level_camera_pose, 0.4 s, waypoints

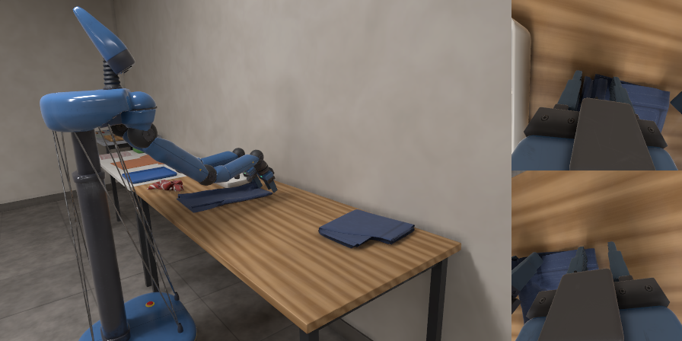R 60 581 1896, 34 88 33, 52 12 -85, 38. L -23 600 2040, 43 88 19, 52 -7 -85, 50. Base. Camera 628, -1 24 97, 100 5 0
R515645724534588533552512415038 L494650760543588519552493415050 B500500500

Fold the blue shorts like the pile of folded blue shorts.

R514651726 L494652760543588519552493415044
